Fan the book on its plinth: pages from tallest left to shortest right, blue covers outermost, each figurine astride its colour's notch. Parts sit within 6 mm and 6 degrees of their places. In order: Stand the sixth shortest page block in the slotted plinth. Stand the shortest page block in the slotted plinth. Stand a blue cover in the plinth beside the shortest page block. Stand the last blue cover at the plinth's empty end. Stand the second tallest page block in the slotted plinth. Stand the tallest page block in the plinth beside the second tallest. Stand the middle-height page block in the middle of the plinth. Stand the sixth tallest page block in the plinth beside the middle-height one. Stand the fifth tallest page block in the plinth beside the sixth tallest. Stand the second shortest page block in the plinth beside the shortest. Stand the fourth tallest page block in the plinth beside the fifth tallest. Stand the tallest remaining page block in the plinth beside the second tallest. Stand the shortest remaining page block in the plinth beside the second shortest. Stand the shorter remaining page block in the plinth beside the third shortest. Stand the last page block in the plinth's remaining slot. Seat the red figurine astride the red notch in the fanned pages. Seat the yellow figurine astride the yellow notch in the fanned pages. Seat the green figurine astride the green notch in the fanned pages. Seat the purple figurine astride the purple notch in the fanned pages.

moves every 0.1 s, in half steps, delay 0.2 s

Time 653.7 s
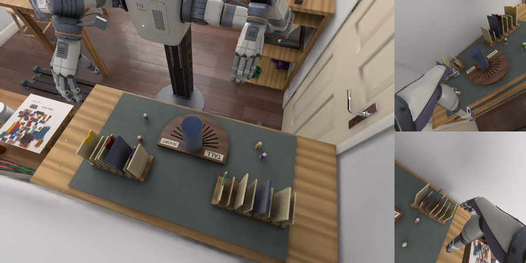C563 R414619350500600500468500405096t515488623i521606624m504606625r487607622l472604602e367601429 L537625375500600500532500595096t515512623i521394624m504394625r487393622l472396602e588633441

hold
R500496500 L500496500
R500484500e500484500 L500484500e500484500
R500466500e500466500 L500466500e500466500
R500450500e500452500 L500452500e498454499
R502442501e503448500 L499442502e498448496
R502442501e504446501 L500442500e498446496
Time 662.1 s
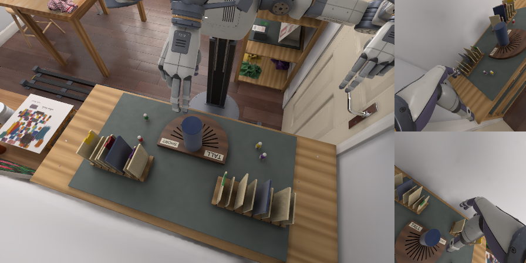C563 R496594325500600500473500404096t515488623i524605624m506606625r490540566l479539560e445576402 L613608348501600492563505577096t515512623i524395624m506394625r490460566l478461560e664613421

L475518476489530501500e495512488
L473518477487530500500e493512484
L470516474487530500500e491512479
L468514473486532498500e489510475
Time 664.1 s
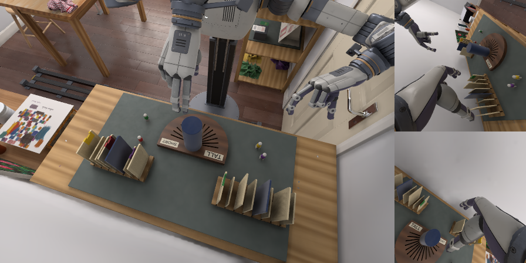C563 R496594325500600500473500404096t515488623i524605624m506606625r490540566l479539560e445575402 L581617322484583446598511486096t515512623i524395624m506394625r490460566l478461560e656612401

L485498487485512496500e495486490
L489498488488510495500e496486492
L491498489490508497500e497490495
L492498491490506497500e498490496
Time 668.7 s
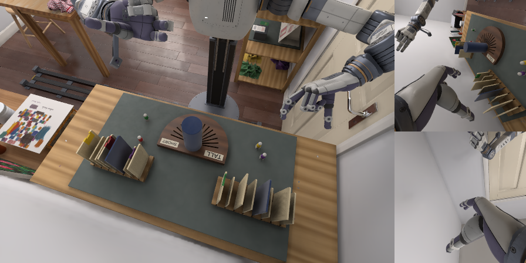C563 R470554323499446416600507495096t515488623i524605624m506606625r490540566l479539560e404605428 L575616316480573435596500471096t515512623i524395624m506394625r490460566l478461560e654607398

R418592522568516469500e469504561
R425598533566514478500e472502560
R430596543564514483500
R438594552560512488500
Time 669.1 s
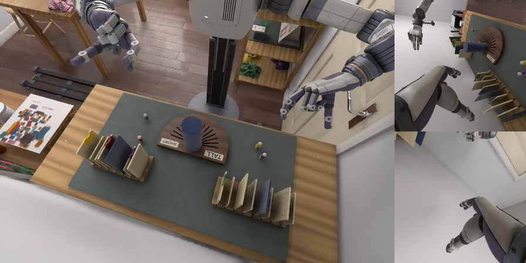C563 R451574325481495402597488481096t515488623i524605624m506606625r490540566l479539560e397606440 L575616316480573435596500471096t515512623i524395624m506394625r490460566l478461560e654606398

R441588557555508491500
R444582563551506493500
R447574565546504495500
R453566565542502497500e493490552
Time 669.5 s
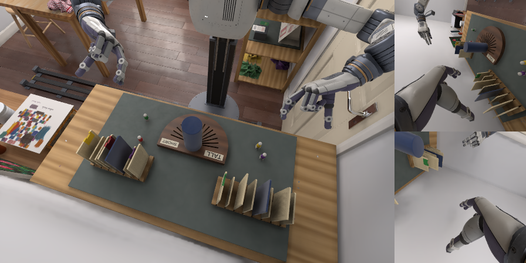C563 R438594336475535410595490470096t515488623i524605624m506606625r490540566l479539560e393605453 L575616316480573435596500471096t515512623i524395624m506394625r490460566l478461560e654606398

R460556563537498497500e494486547
R465546560531498497500
R472538555527496496500
R477532549524496497500
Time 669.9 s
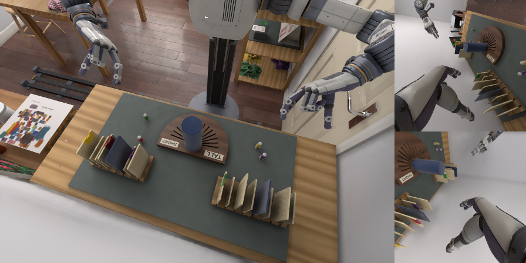C563 R429608350475559423595497468096t515488623i524605624m506606625r490540566l479539560e390603464 L575616316480573435596500471096t515512623i524395624m506394625r490460566l478461560e654607398

R482524540518496497500
R486518532515498497500e499494526
R492514525510498498500
R496508515507498498500
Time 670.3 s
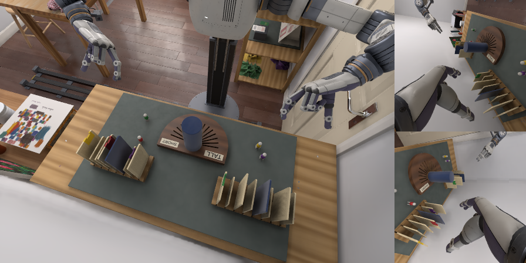C563 R425614360479570432595500470096t515488623i524605624m506606625r490540566l479539560e389604471 L575616316480573435596500471096t515512623i524395624m506394625r490460566l478461560e654607398

hold
R500500500
hold
hold
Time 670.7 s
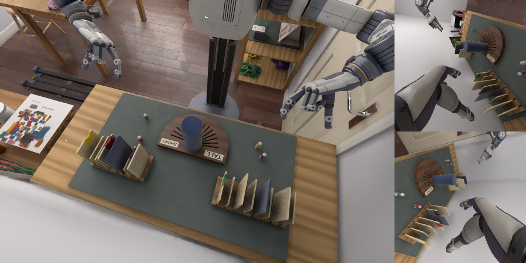C563 R424616363480573435596500471096t515488623i524605624m506606625r490540566l479539560e389603473 L575616316480573435596500471096t515512623i524395624m506394625r490460566l478461560e654607398

R500504497t500502501i500497501m500498500 L500504497t500498501i500503501m500502500
R498508496t500512501i500485501m500488500 L498508496t500488501i500515501m500512500
R498512493t500511501 L498512493t500489501
R496512492t500513501i500489500m500488500 L498512493t500487501i500511500m500512500
R496512492t500512500i500490500m500488500 L498512493t500488500i500510500m500512500
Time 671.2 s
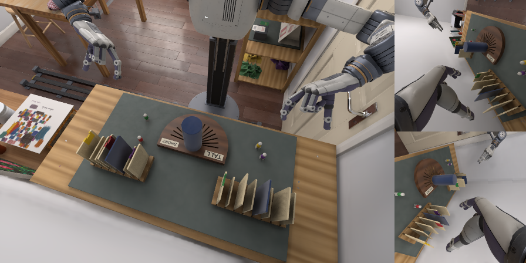C563 R424616362480573435596500471095t515491624i524600626m506603625r490540566l479539560e389603473 L575616316480573435596500471095t515509624i524400626m506397625r490460566l478461560e653607397

R498512493t500512500i500489500m500488500 L498514493t500488500i500511500m500512500
R498516490t500511500i500489500m500488500 L498516490t500489500i500511500m500512500
R496520489t500511500i500489500m500488500 L496520489t500489500i500511500m500512500
R495522488t500510500i500488500m500488500 L496522486t500490500i500512500m500512500e498498496
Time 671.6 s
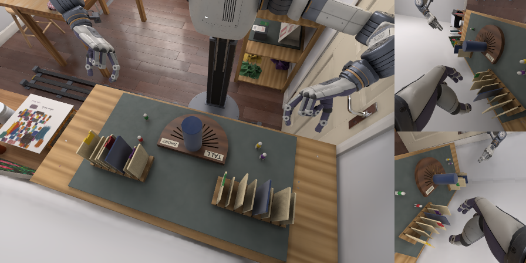C563 R423619361480573435596500471062t515508625i524584626m506586625r490540566l479539560e389604472 L575619314480573435596500471062t515492625i524416626m506414625r490460566l478461560e653608397

R496522489t500509500i500487500m500488500 L495522488t500491500i500513500m500512500
R496522489t500510500m501488500 L496520489t500490500m500512500
R496522489499500502500t500510500i500493500m501495500 L496522489t500490500i500507500m500505500
R496518489t500509500m500494500 L496520489501500498500t500491500m500505500
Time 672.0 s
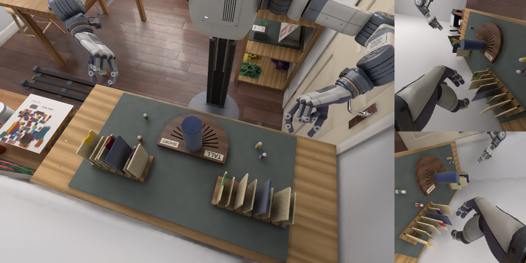C563 R422623358480573435596500471036t515520625i524569626m506572625r490540566l479539560e389604471 L574623312480573435596500471035t515480625i524431626m506428625r490460566l478461560e652608396

R498516490t500507498i499494498m500495498r500500499l500500499 L498518490t500493498i499506498m500505498r500500499l500500499
R498514490t500503500i500499500m500497500r500501500 L498514490t500497500i500501500m500503500l501500500
R498516490t500507498i499496499m500497499r500500499 L496514492t500493498i499504499m500503499r500500499l500500499
R496514492t500500501i500502501m500501501r500500501 L496514492t500500501i500498501m500499501r500500501l500500501
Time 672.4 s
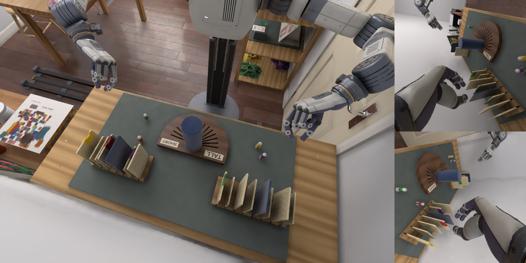C563 R422627356480573435596500471017t515530624i524562625m506563625r490540566l479539560e390605470 L573627310480574435596500471017t515470624i524438625m506437625r490460566l478461560e651609395

R496514492l500500501 L498516493r500500501
R498510493 L498512493
R498508496 L500508494
R500506497 L498506496r500500499
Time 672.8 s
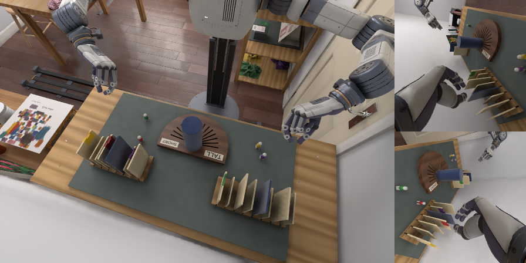C563 R421630354480573435596500471014t515533624i523561625m506562625r490540566l479539559e390606468 L573630308480574435596500471014t515467624i523439625m506438625r490460566l478461560e651610394

R500506497 L500506497
R500506497 L500506497l501500499
R498506496 L500506497
R500504497
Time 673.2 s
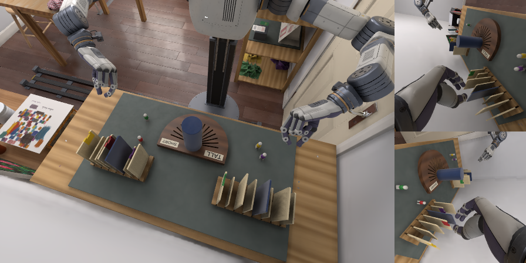C563 R421631353480573435596500471015t515532625i523562626m507562625r490540567l479539560e390607468 L572632307480573435596500471015t515468625i523438626m506438625r490460566l478461560e650610393

L498502499
R500500500
hold
hold
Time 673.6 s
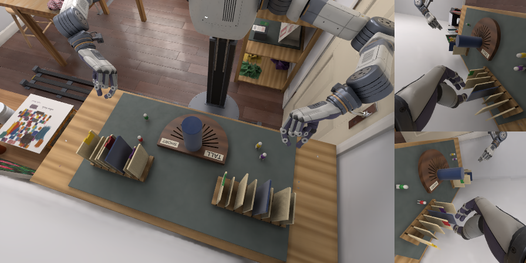C563 R421632353480573435596500471015t515532625i523562626m507562625r490540567l479539560e390607467 L572632306480573435596500471015t515468625i523438626m506438625r490460566l479461559e650611393

R509508484501500498500 L483510496503500500500
R517518465503500497500 L461520490507500498500
R526530441505498494500e509504437 L436534483513502498500
R531536427505496491500e514504425 L421540475517502496500
R533540421505496491500e520514417 L413544476520502496500
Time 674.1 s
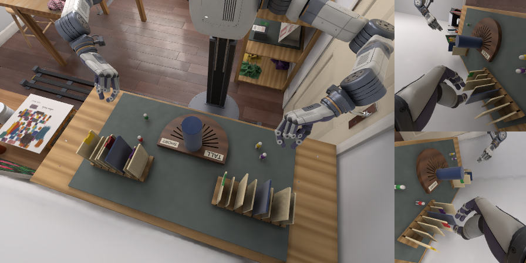C563 R423634349481574435596499471016t515532625i523562626m507562625r490540567l479539560e390608464 L567635306481576437596500471015t515468625i523438626m506438625r490460566l479461559e648611390

R532540422505498494500e525520419 L412544477518502497500
R526540433504498495500e525516427 L413542479518502497500
R515538445503498497500 L415546480517502496500
R504530459 L416544479517502496500
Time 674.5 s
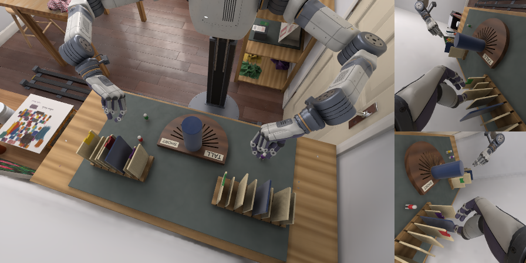C563 R430642333486578438596495473016t515532625i523562626m507562625r490540567l479539560e394610448 L550644301481584448595502469015t515468625i523438626m506438625r490460566l479461559e635614378

R499522473500500497500 L419548478518502497500e414510459
R498512487 L429546479515500497500e418508464
L443542481513500498500e428508473
L462536486510500498500
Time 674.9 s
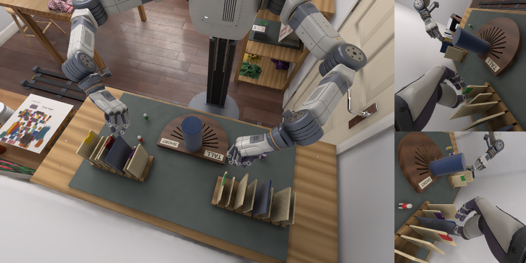C563 R431648326489578439596494474016t515532625i523562626m507562625r490540567l479539560e398613439 L534654297483590460595504468015t515468625i523438626m506438625r490460566l479461559e618616368

L481524489507500498500
L492512494
L497506497
hold
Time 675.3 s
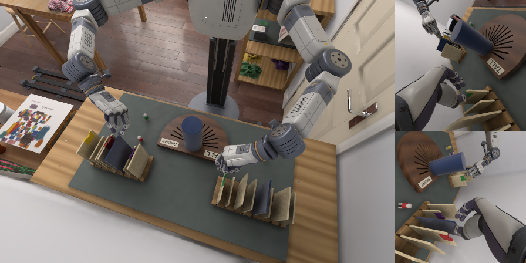C563 R431649325489578439596493474016t515532625i523562626m507562625r490540567l479539560e398613438 L527660294485593466595504468015t515468625i523438626m506438625r490460566l479461559e606618364

L500500500
hold
hold
L496520492502502501500
L493538486500502503500
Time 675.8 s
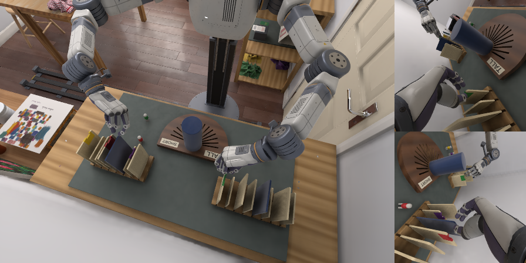C563 R431648325488578439596494474016t515532625i523562626m507562625r490540567l479539560e398613438 L526661294485593466595504468015t515468625i523438626m506438625r490460566l479461559e605618364

L492544485
L495530488
L498516493
hold
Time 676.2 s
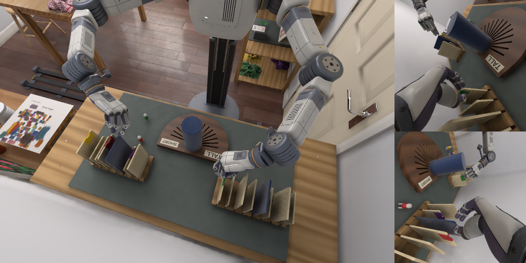C563 R431649325488578439596494474016t515532625i523562626m507562625r490540567l479539560e398613438 L525667292483593466594505468015t515468625i523438626m506438625r490460566l479461559e602621363

hold
Lt500494500i500506500m500505500
R500500500
Lt500494500i500506500m500505500
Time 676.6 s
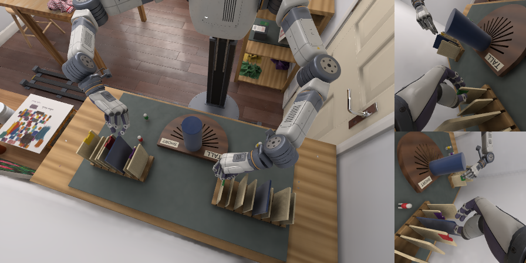C563 R431648326488578439596494474016t515532625i523562626m507562625r490540567l479539560e398613438 L525669291483593466594505468015t515468625i523438626m506438625r490460566l479461559e600622363

Lt500494500i500507500m500505500
Lt500494500i500506500m500505500
Lt500499500i500502499m500505500
Lt500493498i499505498m500502499
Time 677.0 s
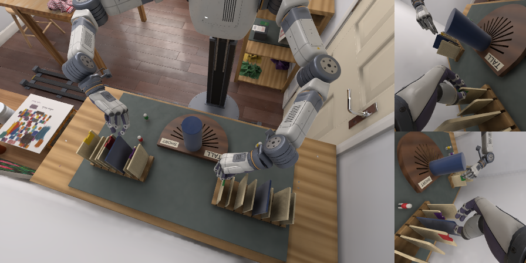C563 R431648326488578439596494474016t515532625i523562626m507562625r490540567l479539560e398613439 L525669291483593466594505468002t515462625i524445627m506444626r490460566l479461559e600622363

Lt501486495i498508497m500504497r500500498l500500499
Lt502479492i498511496m500506496r500500497l500500497
Lt502478491i497512495m500508495
Lt502479492r500500497
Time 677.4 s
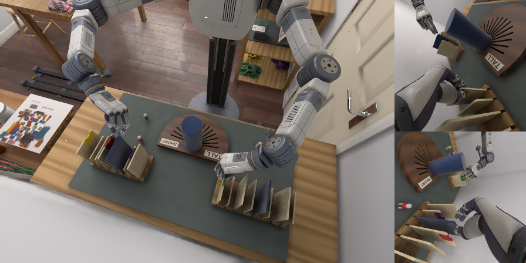C563 R431648326488578439596494474016t515532625i523562626m507562625r490540567l479539560e398613439 L525669291483593466594505468001t515461625i524446626m506445625r490460565l479461559e601622363

L500492500m499508496r500500497l501499498
L500482500t502480492l501499498
L500470500r500500497l500499498
L499460502
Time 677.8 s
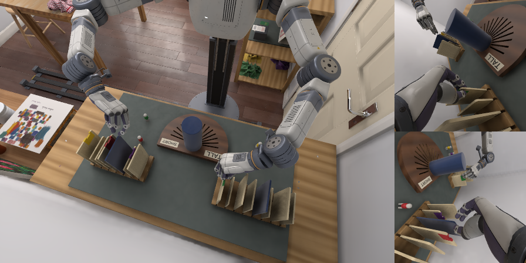C563 R431648326488578439596494474016t515532625i523562626m507562625r490540567l479539560e398613439 L525668291483593466594505468000t515461625i524446626m507446625r490460561l479460556e601622363

L498448512r500499497l500500498
L497440529498496499500e533466502
L495438556497494500500i498511496l500499498
L491444582497492500500
